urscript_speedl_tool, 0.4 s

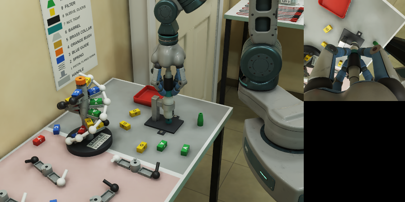R 38 580 1036, 0 100 0, 70 0 -71, 32, tips 0 -25 157, 24 0 157, 0 25 157, -26 0 157. Base. Camera 727, -2 52 86, 100 3 0

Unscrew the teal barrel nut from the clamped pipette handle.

speedl(in_tool([0.000, 0.000, -0.001, -0.01, 0.00, -0.89]), a=5)
rq_move(229)
set_thumb([0.000, 0.000, 0.000])
set_index([0.000, -0.003, -0.001])
set_middle([0.000, 0.000, 0.000])
set_ring([0.001, -0.003, -0.001])
set_base([0.000, 0.000, 0.000])
